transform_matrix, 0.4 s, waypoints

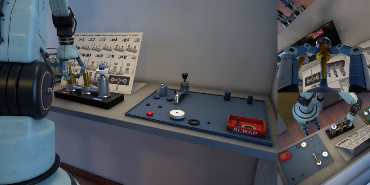R 361 281 81, 0 0 -100, 87 49 0, 30, tips 0 -24 132, 20 12 132, -20 11 132. Base. Camera -257 -404 308, 83 46 -32, 48 -88 -2
matrix: -0.494 0.869 0.000 0.361 0.869 0.494 -0.004 0.281 -0.004 -0.002 -1.000 0.081; gripper: 0.030; thumb: 0.000 -0.024 0.132; index: 0.020 0.012 0.132; middle: -0.020 0.011 0.132
base: 0.000 0.000 0.000

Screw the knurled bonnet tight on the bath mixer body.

matrix: 0.318 0.948 -0.003 0.360 0.948 -0.318 -0.003 0.282 -0.004 -0.002 -1.000 0.082; gripper: 0.016; thumb: 0.000 -0.012 0.125; index: 0.004 0.002 0.121; middle: -0.004 0.002 0.121
